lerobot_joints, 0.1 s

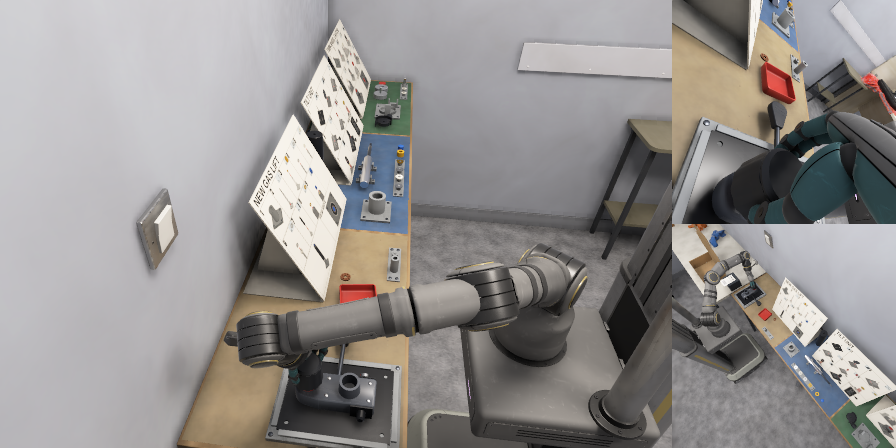R joints -54 60 -51 58 15 103 130, 479 159 97, -1 -1 -100, -48 -88 1, 47, tips 11 6 104, 20 65 105, 5 66 105. Torso joints 450. Base. Camera 371 668 807, 9 -79 -61, -99 -12 1
{"j1.pos": -53.5, "j2.pos": 60.1, "j3.pos": -50.6, "j4.pos": 58.2, "j5.pos": 14.7, "j6.pos": 103.1, "j7.pos": 129.9, "grip.pos": 58, "thumb_x.pos": 11.0, "thumb_y.pos": 6.2, "thumb_z.pos": 104.3, "index_x.pos": 20.1, "index_y.pos": 64.8, "index_z.pos": 105.0, "middle_x.pos": 5.3, "middle_y.pos": 66.5, "middle_z.pos": 105.0, "t1.pos": 450.0, "forward.pos": 0.0, "left.pos": 0.0, "turn_left.pos": 0.0}

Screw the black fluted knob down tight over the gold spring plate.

{"j1.pos": -53.6, "j2.pos": 60.0, "j3.pos": -50.5, "j4.pos": 58.2, "j5.pos": 14.7, "j6.pos": 103.2, "j7.pos": 129.7, "grip.pos": 40, "thumb_x.pos": 12.5, "thumb_y.pos": 19.3, "thumb_z.pos": 103.4, "index_x.pos": 19.0, "index_y.pos": 58.9, "index_z.pos": 104.1, "middle_x.pos": 5.3, "middle_y.pos": 60.5, "middle_z.pos": 104.0, "t1.pos": 450.1, "forward.pos": 0.0, "left.pos": 0.2, "turn_left.pos": 0.0}
